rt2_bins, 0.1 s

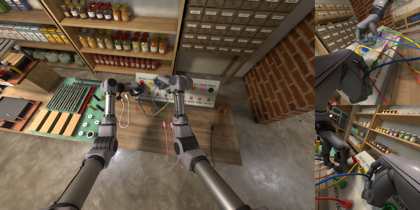R 666 5 947, 10 40 -91, 74 58 33, 0, tips 18 39 104, 21 49 105, 5 44 68, -11 40 60, -27 38 55. L 629 121 902, -1 -41 -91, -55 76 -33, 0, tips 16 -38 104, 22 -56 109, 5 -44 68, -11 -40 60, -27 -37 55. Base. Head 0 63. Camera 220 1 1537, 45 0 -89, 0 -100 0

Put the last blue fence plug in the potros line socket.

0 127 128 130 128 128 128 254 127 126 130 128 130 130 128 128 128 128 129 127 128 128 128 127 129 130 128 128 128 255 129 128 128 128 128 128 128 128 128 128 127 127 128 128 128 128 128 128 128 128
